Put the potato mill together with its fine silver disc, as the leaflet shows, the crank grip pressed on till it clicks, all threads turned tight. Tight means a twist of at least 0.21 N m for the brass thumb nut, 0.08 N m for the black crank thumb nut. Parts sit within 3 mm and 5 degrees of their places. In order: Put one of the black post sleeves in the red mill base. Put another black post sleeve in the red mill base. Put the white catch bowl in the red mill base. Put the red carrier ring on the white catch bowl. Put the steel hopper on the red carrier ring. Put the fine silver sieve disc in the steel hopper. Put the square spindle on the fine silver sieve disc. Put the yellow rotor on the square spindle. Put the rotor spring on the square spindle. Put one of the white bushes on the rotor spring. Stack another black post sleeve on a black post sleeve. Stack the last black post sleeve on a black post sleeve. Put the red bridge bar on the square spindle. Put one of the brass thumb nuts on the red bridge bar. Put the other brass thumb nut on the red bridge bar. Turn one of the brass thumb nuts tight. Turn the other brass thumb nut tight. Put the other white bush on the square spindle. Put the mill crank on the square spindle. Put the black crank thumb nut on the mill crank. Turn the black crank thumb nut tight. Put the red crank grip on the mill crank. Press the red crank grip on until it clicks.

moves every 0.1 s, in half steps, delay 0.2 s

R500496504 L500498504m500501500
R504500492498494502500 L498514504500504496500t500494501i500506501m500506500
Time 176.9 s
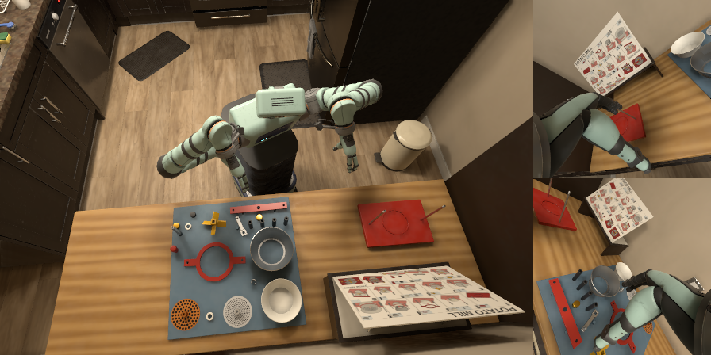C565 R474724354500600500547500412081t513490603i518589604m503590605e408729370 L566721371500600500453500588081t513510603i518411604m503410605e598712443

R511504474498486504500e506506490 L496538504502510490500t500489501i500511501m500512500
R517508458496476508500e510508486 L494564502506514482500t500489501i500512501m500512500
R521512447494468510500 L492586502509518476500t500488500i500511500m500512500
R524514441494466510500 L492586504507520476500t500489500i500511500m500512500
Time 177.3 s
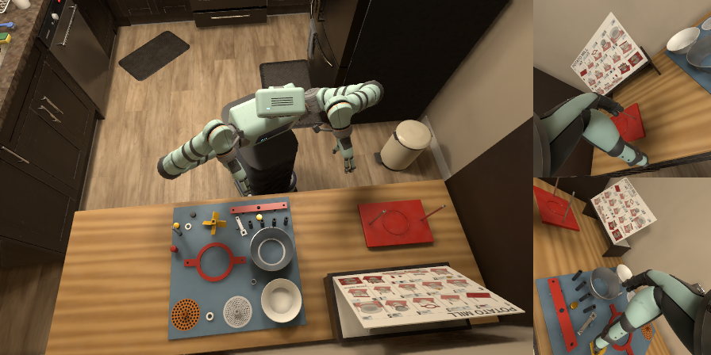C565 R477726347496600498559501419081t513490603i518589604m503590605e409730369 L565732372511599503460502592064t513500605i518423606m504422605e600715441

R524512439494466510500 L492572506506516482500t500488500i500511500m500512500
R521510447494470508500 L494544506504510488500t500488500i500511500m500511500
R517510456496474508500 L498514504t500492499i500504499m500502499
R511504474496482506500 L500500504t502473493i500516496m500508497
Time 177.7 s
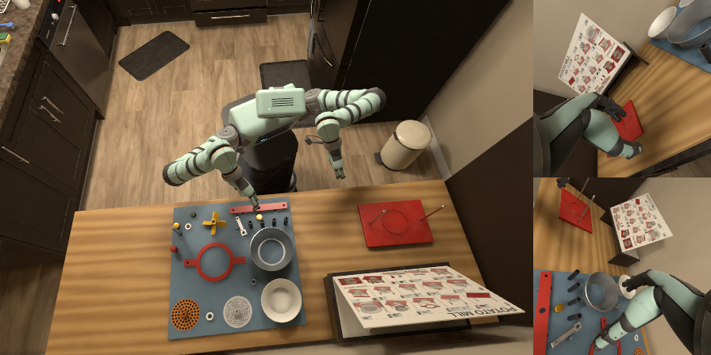C565 R482730333490599493577503436081t513490603i518589604m503590605e414734363 L564746372523597504470503595037t513486605i518436606m504436605e603720439

R504500492 Lt500499500i500502500m500503500
Lt500492499i500507499m500504500
Lt499510503i500495502m500499502
Lm500499501
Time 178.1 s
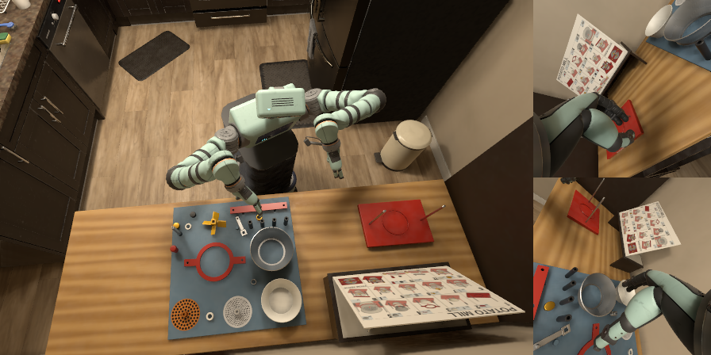C565 R482730331489599491580504440081t513490603i518589604m503590605e416735361 L564746372523597505470503595022t513476603i518442604m504440604e603721439

hold
Lt500503500
R502492506 L500494504
L500494506
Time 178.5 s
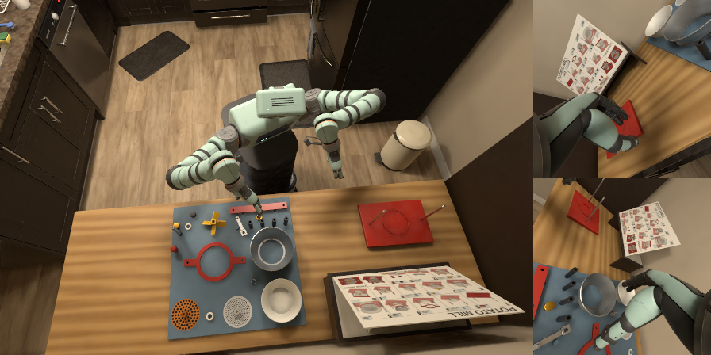C565 R482730331489599491580504440081t513490603i518589604m503590605e416735361 L564746372523597505470503595030t513482605i518439606m504439605e603721439

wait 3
L502498502
R502498504
Re498496500 L500498502e504502494
R500498502e494490504 L500500502e504498496
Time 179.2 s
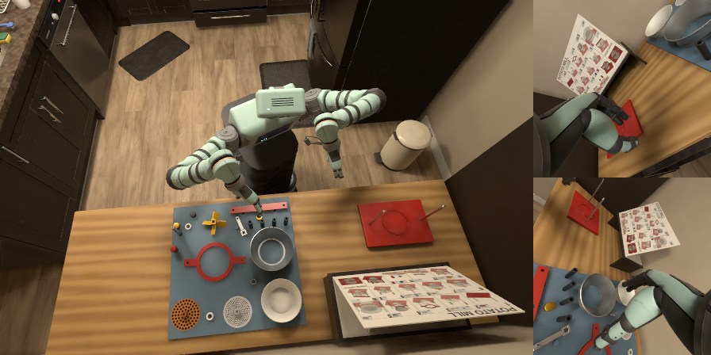C565 R483730331489599491580504440081t513490603i518589604m503590605e416734361 L564746372523597505470503595030t513482604i518439606m504439605e603720439

Re490484506 Le504492498
Re490484506 Le504492498
R502498502e486476510 Le502486502
Re486476512 Le504486502
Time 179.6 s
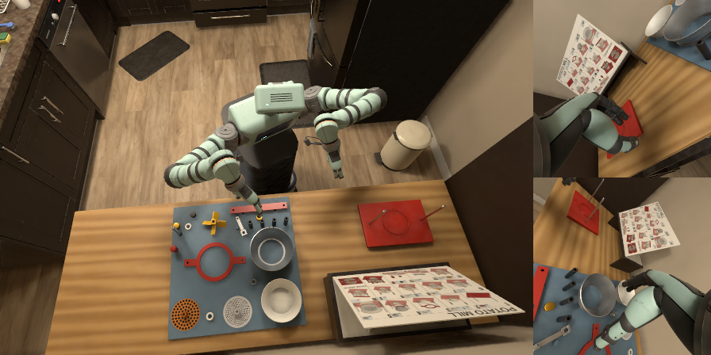C565 R483730331489599491580503440081t513490603i518589604m503590605e413731363 L564745372523597504470503595030t513482604i518439606m504439605e604718439

Re484472512 L502500502e502484502
Re484470514 Le502482502
Re486468514 Le500482504
Re490472510 Le500486502
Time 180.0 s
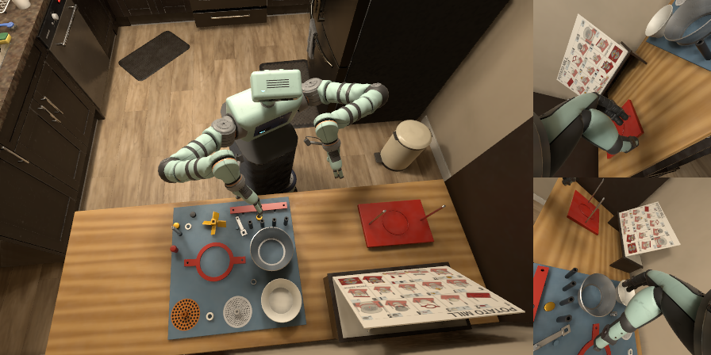C565 R483730331489599491580503440081t513490603i518589604m503590605e409724367 L564746372523597505470503595030t513482604i518439606m504439605e604713441

Re490472510 L502498502e500486502
Re490470510 Le500484504
R500496504e490470510 L500498504e498484504
Re492470510 Le498484504
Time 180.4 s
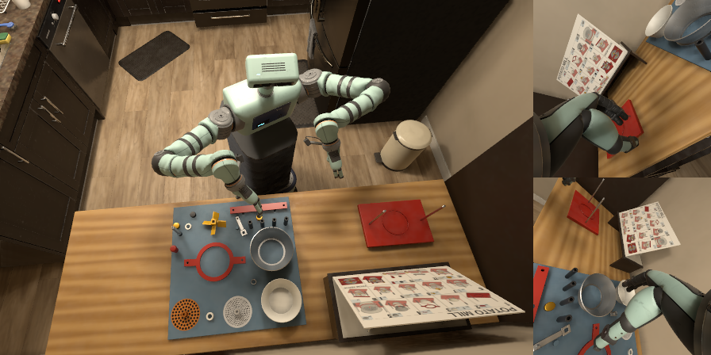C565 R483730331489599491580504440081t513490603i518589604m503590605e406717370 L564746372523597505470503595030t513482604i518439606m504439605e604709442

Re494476506 L500498504e498486502
Re494474506 Le498486504
Re496474506 Le498486502
R500496504e498482504 L500498504e498492502
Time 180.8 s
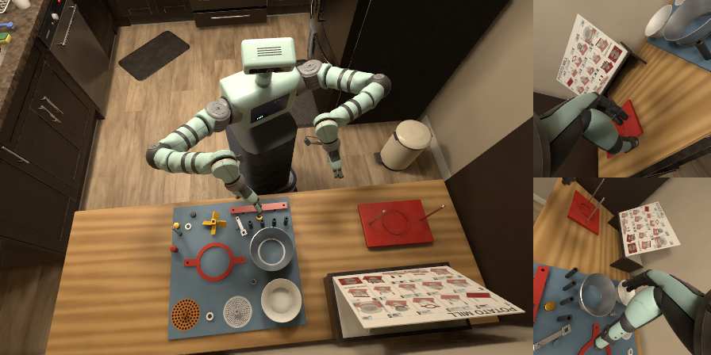C565 R483730331489599491580504440081t513490603i518589604m503590605e404711372 L564745372523597505470503595030t513482604i518439606m504439605e603704443

Re502490500 Le500496500
R502494504 L502494502
R502494504
hold
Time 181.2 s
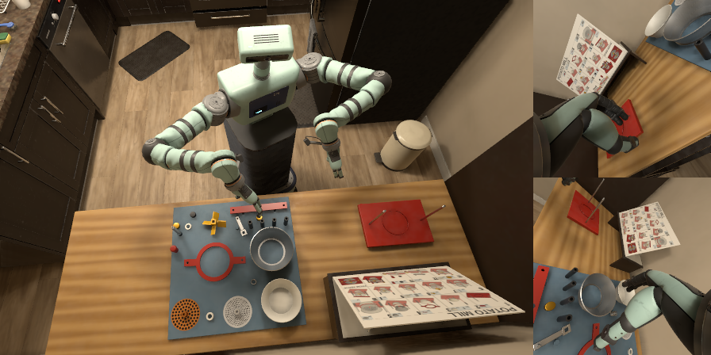C565 R483730331489599491580504440081t513490603i518589604m503590605e403708373 L564746372523597505470503595030t513482604i518439606m504439605e603702443

hold
R500494504
hold
hold
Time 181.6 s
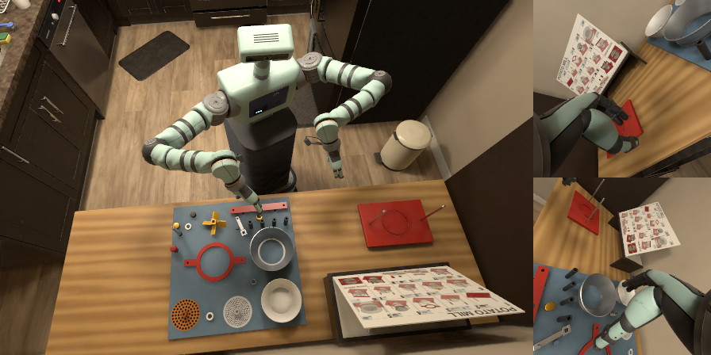C565 R483730331489599491580504440081t513490603i518589604m503590605e403708373 L564746372523597505470503595030t513482604i518439606m504439605e603702443

B502500494
B505499482
B510498466
B514497451
B518496441
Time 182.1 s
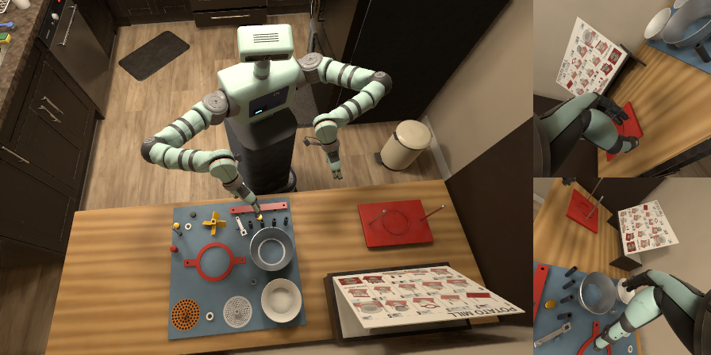C565 R476729330488599491576504436081t513490603i518589604m503590605e398708375 L559745367523597503475503597030t513482604i518439606m504439605e602702435

B520495435
B520495432
B519495435
B517496442
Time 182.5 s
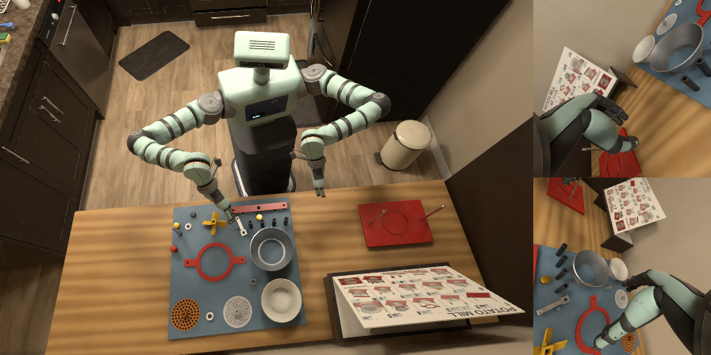C565 R453730326487599494564504424081t513490603i518589604m503590605e382708386 L541746348523597500492502600030t513482604i518439606m504439605e593702405

B514497453
B509498466
R506494504500500500500 B505499482
hold
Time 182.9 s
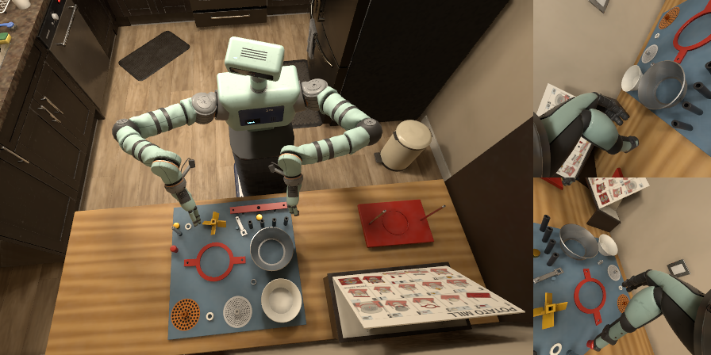C565 R429730327486599496551503414081t513490603i518589604m503590605e371708397 L520746334523597496508502600030t513482604i518439606m504439605e583702384

hold
hold
hold
hold
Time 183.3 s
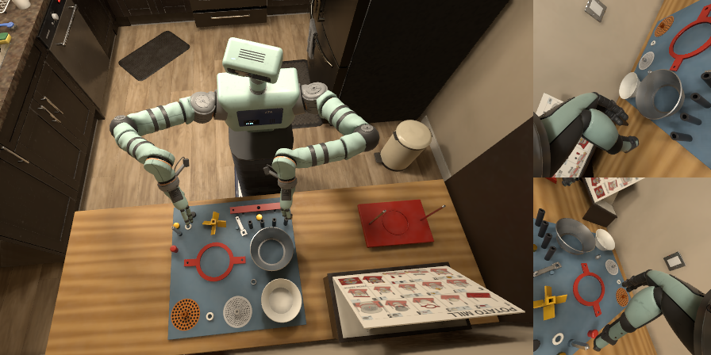C565 R427729328486599496549503413081t513490603i518589604m503590605e370708397 L518745333523597495510503599030t513482604i518439606m504439605e582702383

L500518502500504494500
L500540506498510488500
L498560508498514484500
L496574508499516480500
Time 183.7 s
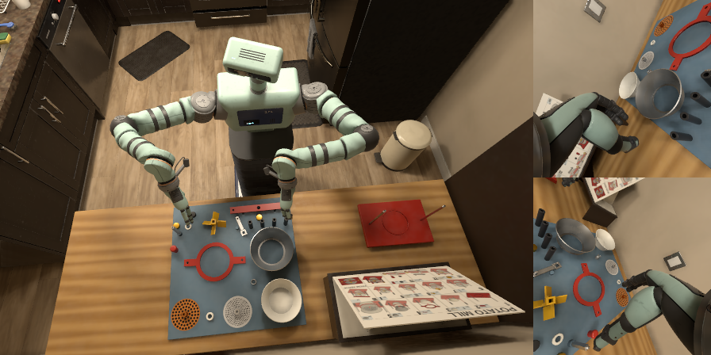C565 R427730327486599496549504413081t513490603i518589604m503590605e370708397 L518749333526596494513502599030t513482604i518439606m504439605e581704382

L496580506497518478500
L496576506497516480500
L498560506498510486500
L500540504500506494500
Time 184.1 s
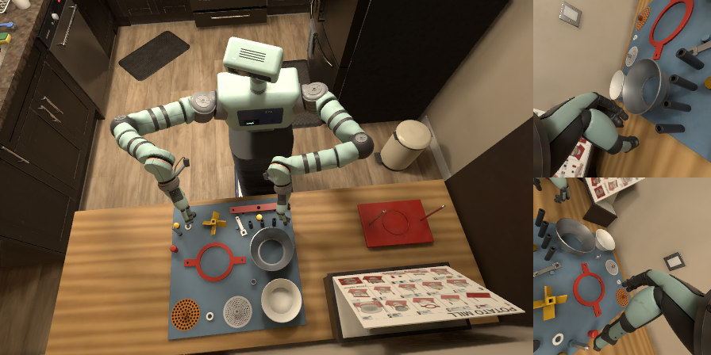C565 R427730327486599496549504413081t513490603i518589604m503590605e370708397 L517765334540591489525501597031t513482604i518439606m504439605e578714378

L502518504
hold
hold
hold
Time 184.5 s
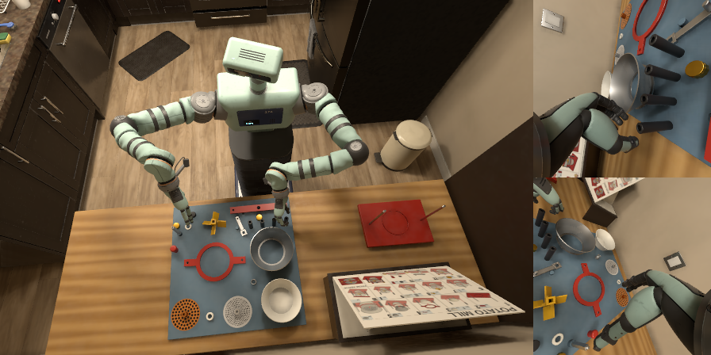C565 R427730327486599496549504413081t513490603i518589604m503590605e370708397 L517773334543589487529500596031t513482604i518439606m504439605e577717377

L500508506
L498520510
L498526508
L500528504
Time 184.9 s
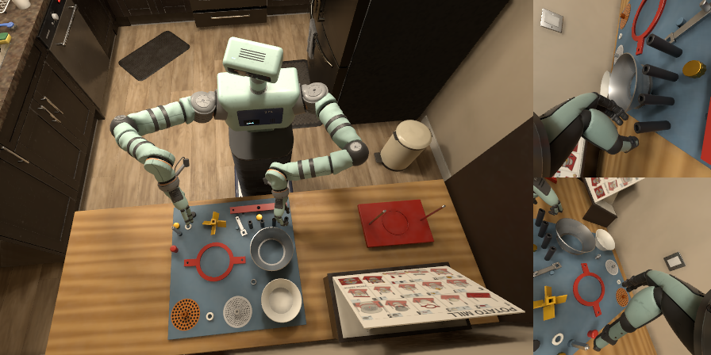C565 R427730327486599496549504413081t513490603i518589604m503590605e370708397 L517776335543589487529500596031t513482604i518439606m504439605e577718377

L502524502
L504516502
L502508504
hold
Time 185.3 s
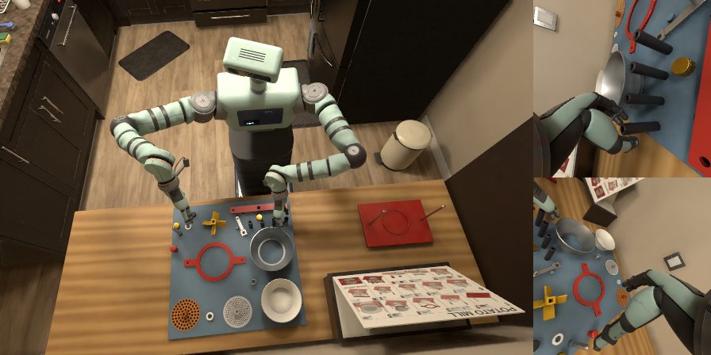C565 R427730327486599496550504413081t513490603i518589604m503590605e370708397 L517782335543589487529500596031t513482604i518439606m504439605e576722376

hold
L502496502
Lt500497500i500504500m500503500
Lt500495500i500506500m500505500
Lt500495500i500506500m500505500
Lt500495500i500507500m500505500
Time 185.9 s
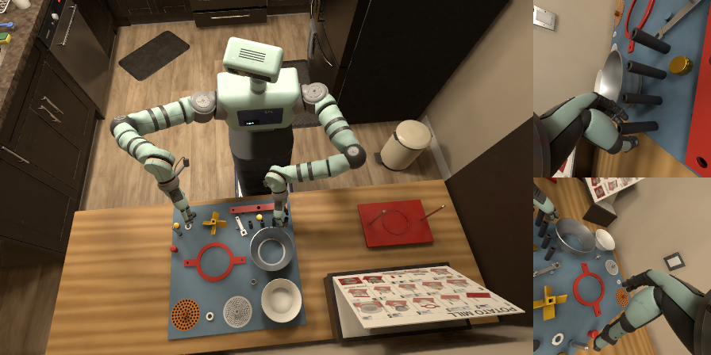C565 R427730327486599496549504413081t513490603i518589604m503590605e370708397 L517782335543589487529500596026t513480604i518442606m504441605e576722376

Lt500496500i500506500m500505500
Lt500496500i500507500m500505500
Lt500496500i500507500m500506500
Lt500499500i500504500m500506500
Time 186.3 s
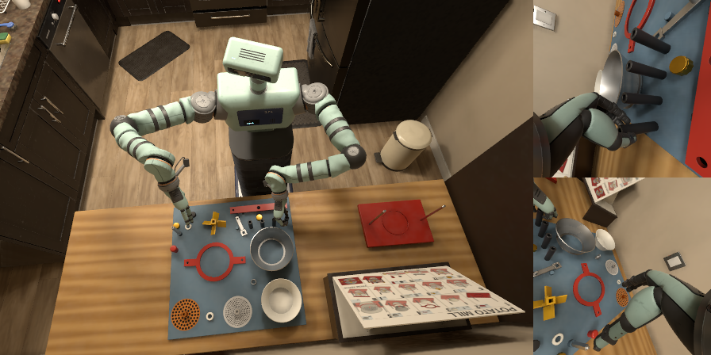C565 R427730327486599496549504413081t513490603i518589604m503590605e370708397 L517782335543589487529500596013t513475605i518450606m504448606e576722376

Lt500498500i500504499m500501500
Lt501493498i499505498m500501499
Lt501487496i499507497m500502498
Lt501485496i499508497m500503498
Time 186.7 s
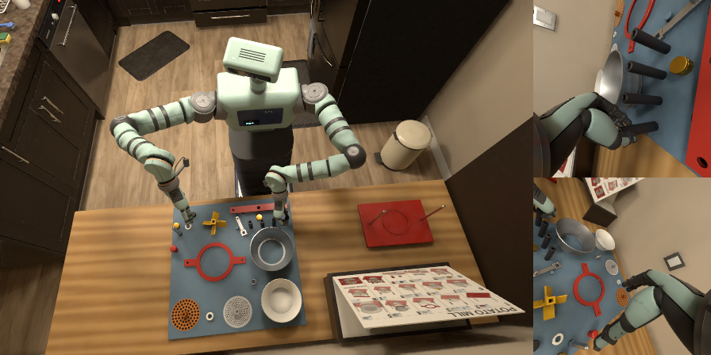C565 R427730327486599496549504413081t513490603i518589604m503590605e370708397 L517782335543589487529500596012t513476605i518453606m503450606e576722376

L502494502t501487496m500504498
L502478502t501487496i500510496m500505498
L504460502
L516448502
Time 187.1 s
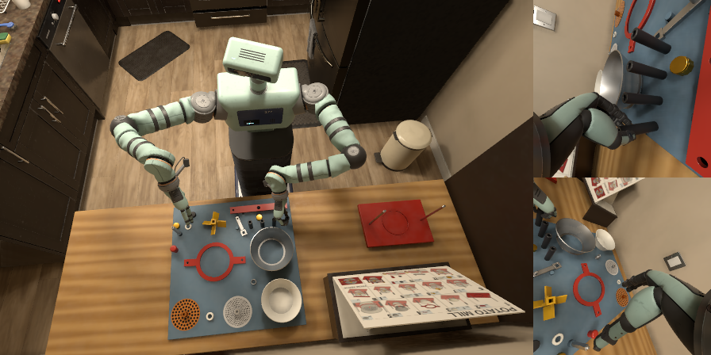C565 R427730327486599496550504413081t513490603i518589604m503590605e370708397 L517779335543589487529500596009t513473604i518453606m503449605e576721376

L532442501
L560442500500498500500i499505498m501506497
L586448500500496500500
L596450500500496500500
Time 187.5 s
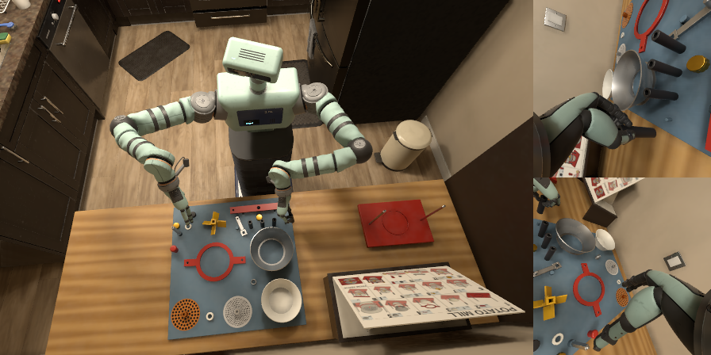C565 R427730327486599496550504413081t513490603i518589604m503590605e370708397 L524769335543589487528500596007t513472604i518456605m503449606e584714380

L596450500500496498500
L594450498500496498500
L594450498500496500500
L594450498500496500500
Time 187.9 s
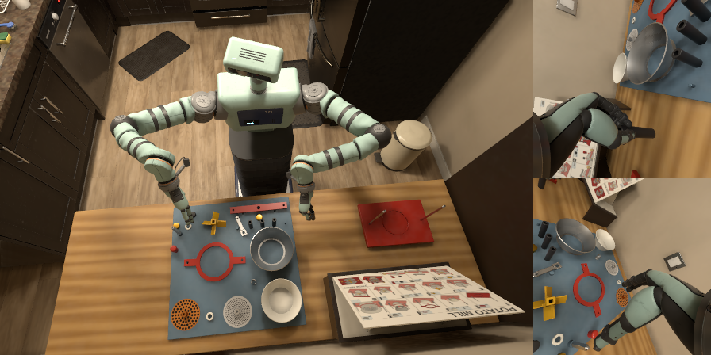C565 R427730327486599496550504413081t513490603i518589604m503590605e370708397 L545758334544589488526500597007t513472604i518456605m503449605e600710393

L594450498500496498500
L594450498500496498500
L594450498500496500500
L594450498500496500500
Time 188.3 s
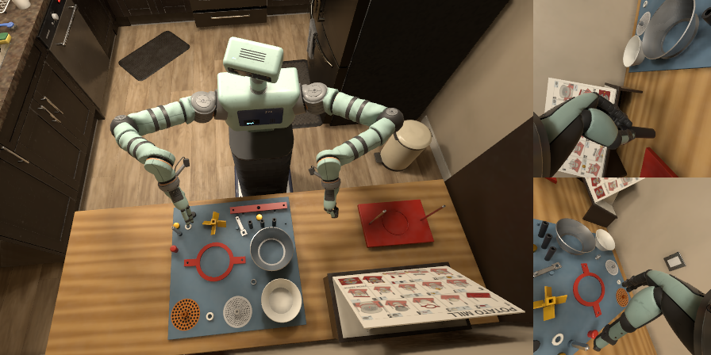C565 R427730327486599496550504413081t513490603i518589604m503590605e370708397 L566747334544589490523500597007t513472604i518456605m503449605e610707408

L594450498500496498500
L594450500500496498500
L592450500500496500500
L592450498498496500500
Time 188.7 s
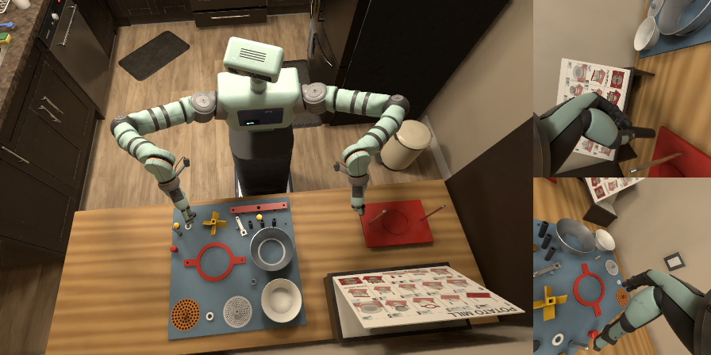C565 R427730327486599496550504413081t513490603i518589604m503590605e370708397 L587737333544589491521500598007t513472604i518456605m503449605e616705419

L586454498
L564476500500498498500t499489497i499504499m500507497
L538498501
L516502502
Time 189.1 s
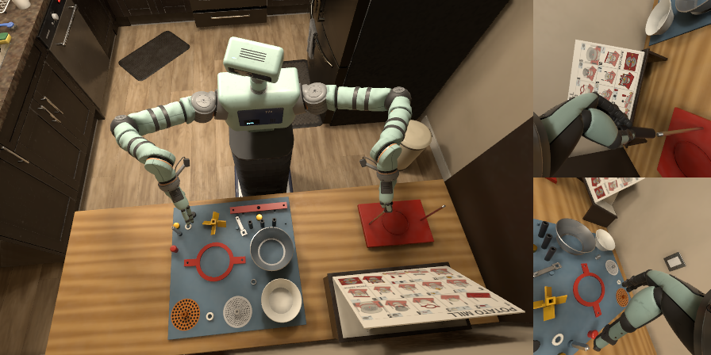C565 R428730328486599496550504413081t513490603i518589604m503590605e370708397 L605729332544589492519500598007t513472604i518456605m503449605e618704425

hold
L498496502
hold
hold
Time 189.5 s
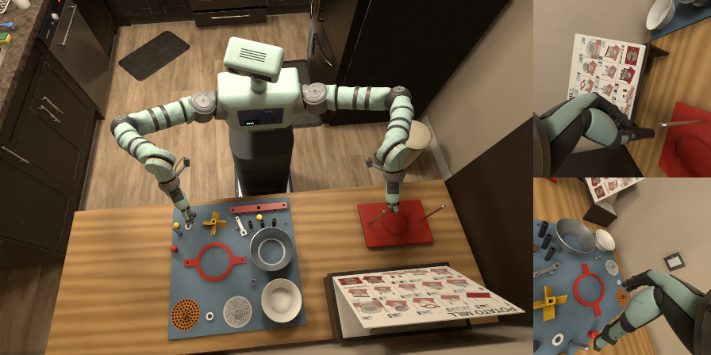C565 R428730327486599496550504413081t513490603i518589604m503590605e370708397 L607730332545589492518500598007t513472604i518456605m503449605e618705426

hold
L498498502
L496498502
hold
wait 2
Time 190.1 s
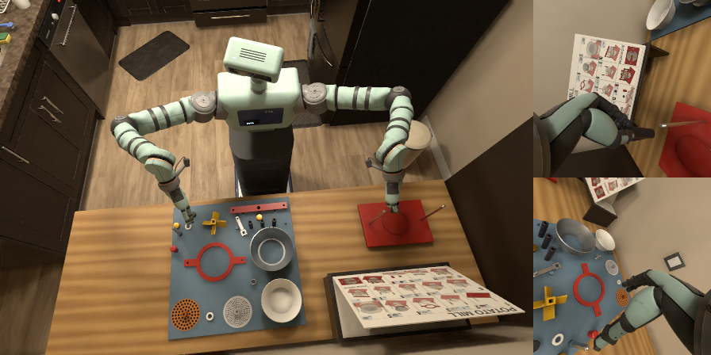C565 R428730327486599496549504413081t513490603i518589604m503590605e370708397 L607730332545589492518500598007t513472604i518456605m503449605e618705426

L500498502500498508500
L500500502502500518500
L498502502503500524500
L498504502503500526500
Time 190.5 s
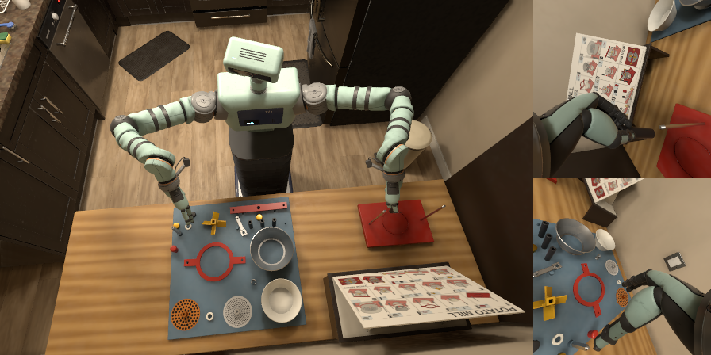C565 R427730327486599496550504413081t513490603i518589604m503590605e370708397 L606730332537593493518500598007t513472604i518456605m503449605e618705426

L500506500504500518500
L500508502502500508500
L498508502500500504500
L500510502t500489496m501508496
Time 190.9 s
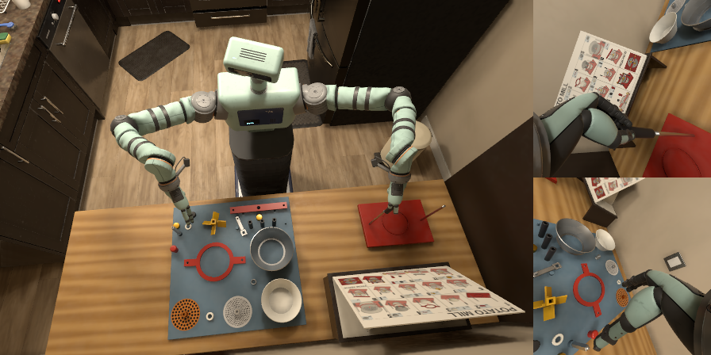C565 R428730327486599496549504413081t513490603i518589604m503590605e370708397 L606732332526596494518501598006t512472604i518456605m502449605e618705426

L500512502
L502514502
hold
Li500501500m501508497
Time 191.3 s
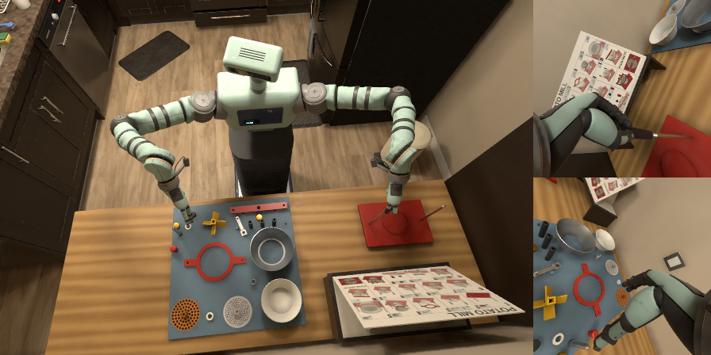C565 R427730328486599496550503413081t513490603i518589604m503590605e370708397 L605733332525597494518501598005t512471604i517458604m502448605e619706426

hold
hold
L500500502
L502492502
L502486502i500499500m502510496
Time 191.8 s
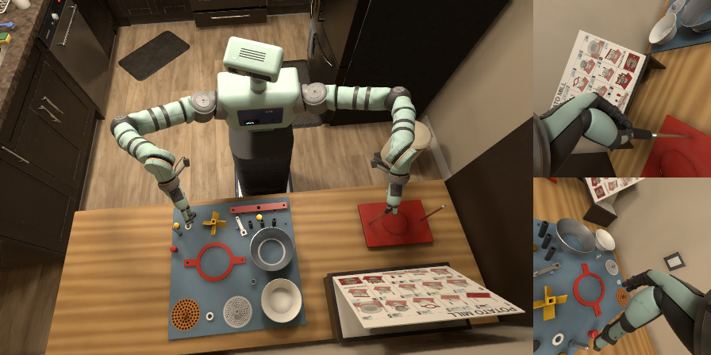C565 R427730328486599496549504413081t513490603i518589604m503590605e370708397 L606734332525597494518501598004t512470603i517459604m502448605e619706426

L500484504t499492498i500505498m501509497
L498486504t501494498m500502500
Lm500499501
Lt501504502i500500501m500497503
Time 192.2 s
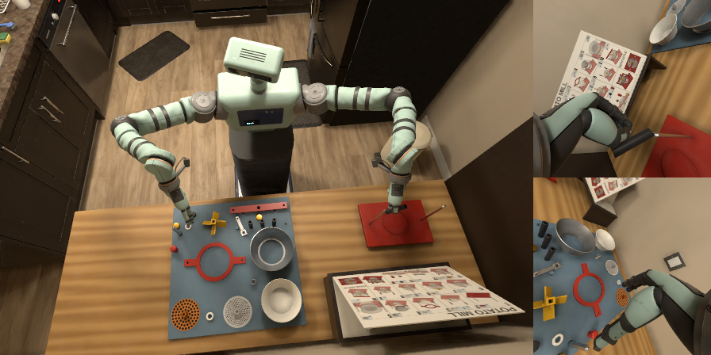C565 R428730327486599496549504413081t513490603i518589604m503590605e370708397 L606731332525597495518501598000t512465602i518459604m504456603e618705426

L500498502t501502502m500501502
Lt501501502
Lt501497501m500504500
Lt500496501
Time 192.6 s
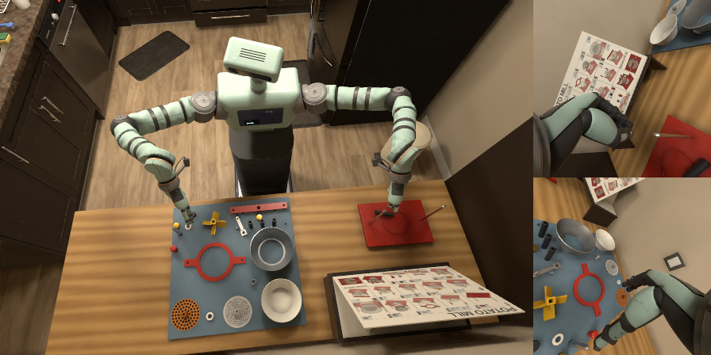C565 R428730327486599496549504413081t513490603i518589604m503590605e370708397 L606731332525597495518501598000t512467604i518458606m504455605e618705426

Lt501497499i499503499m500501499
Lt501493497i499505498m500502499
Lt501497499i499503499m500502500
Lt501496499i500503499m500502500
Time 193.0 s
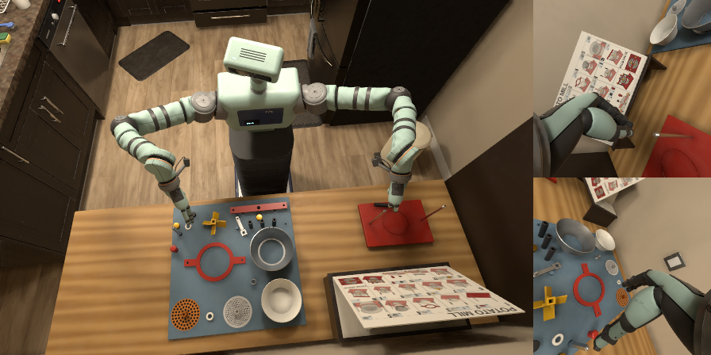C565 R428730327486599496549504413081t513490603i518589604m503590605e370708397 L606731332525597495518501598000t512465604i518458605m504458605e618705426

Lt501496499
hold
Lt501496499
hold
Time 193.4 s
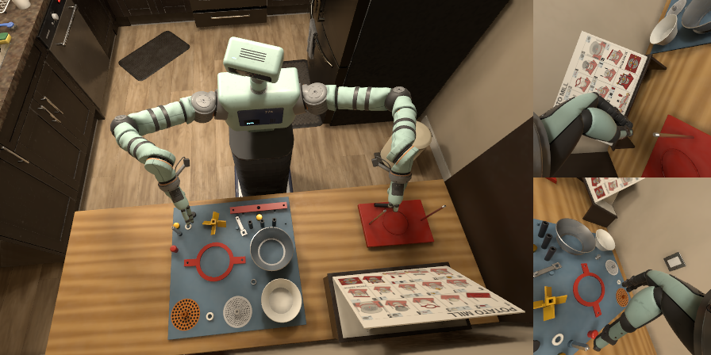C565 R428730327486599496549504413081t513490603i518589604m503590605e370708397 L606731332525597495518501598000t512466605i518458605m504459605e618705426

hold
Lt501497499
Li499502499
hold
Lt501496499i499503499
L498498502502500502500t501495499
L498500502504500504500
Lt501496499i500503499
Lt501497499
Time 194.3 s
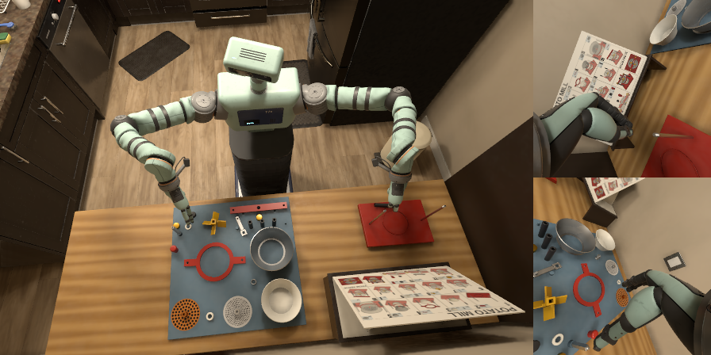C565 R428730327486599496549504413081t513490603i518589604m503590605e370708397 L606732332524597496518500598000t512465605i517458606m504459605e618705426

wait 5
Lt501497499
hold
hold
Li500502499
hold
hold
hold
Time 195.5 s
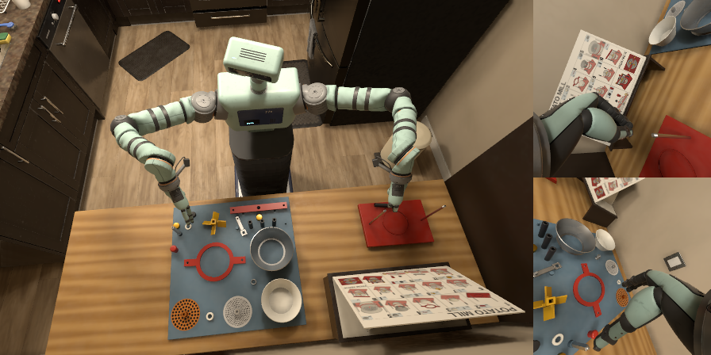C565 R428730327486599496549504413081t513490603i518589604m503590605e370708397 L606732332524597496518499598000t512466605i518460605m504459605e618705426

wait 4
Li500499500
Lt501497498
hold
hold
Li501498501
Lt500506501i501487503m500504496
Lt500521503i501471504m501510481
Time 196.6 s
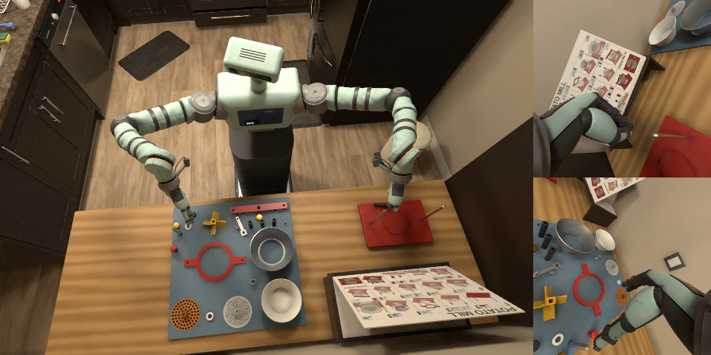C565 R428730327486599496549504413081t513490603i518589604m503590605e370708397 L606732332524597496518499598000t512467604i518459605m504459605e618705426

Lt499533502i498459500m502508466
Lt501535499i496462497m501500464
Lt501525497
Lt501516496i496488496
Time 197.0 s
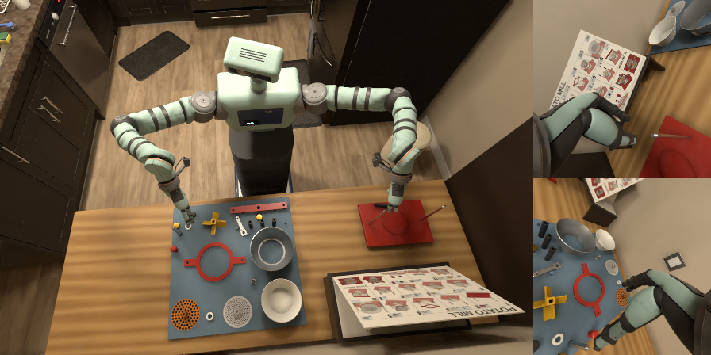C565 R428730327486599496549504413081t513490603i518589604m503590605e370708397 L606732332524597496518499598029t511490607i518428608m505469578e618705426

Li498495498m500498498
Lt500503499i498497499m500499499
Lt500501500
hold
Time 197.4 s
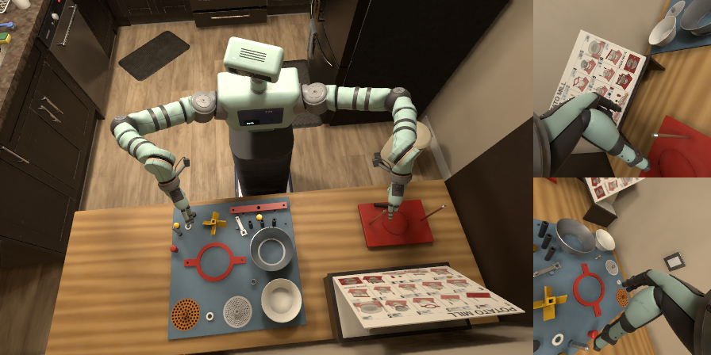C565 R428730327486599496549504413081t513490603i518589604m503590605e370708397 L606732332524597496518499598059t513510603i513413605m505464563e618705426

hold
L506506514498498490500t500490501i500505501
L511518526497496480500t500488501i500511501
L515526536497496472500t500488501i500511501
